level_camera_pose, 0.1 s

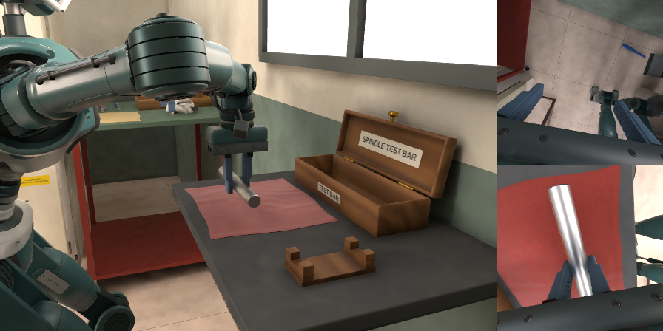R -24 279 789, -1 100 -1, -95 -1 -33, 24. L -271 206 1387, 0 100 0, 39 0 -92, 110. Base. Camera 328, 0 29 96, 100 1 0
R494570447499600499405499467024 L432551597500600500539500408110 B500500500

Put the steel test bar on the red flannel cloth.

R493574448500600500405499469000
